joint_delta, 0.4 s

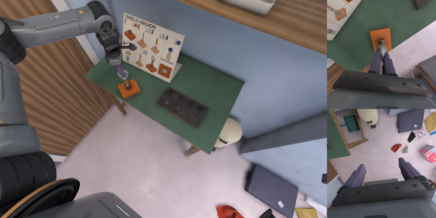R joints -26 130 18 106 -65 30 -53, 448 -437 333, 1 1 -100, 1 -100 -1, 94. L joints 109 62 -122 84 -75 10 -118, 494 489 194, 0 0 -100, -75 -66 0, 12. Torso joints 560. Base. Head 33 66. Camera 210 32 770, 34 22 -91, 55 -84 0

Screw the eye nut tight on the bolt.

L508498486501506505280544 B500500500
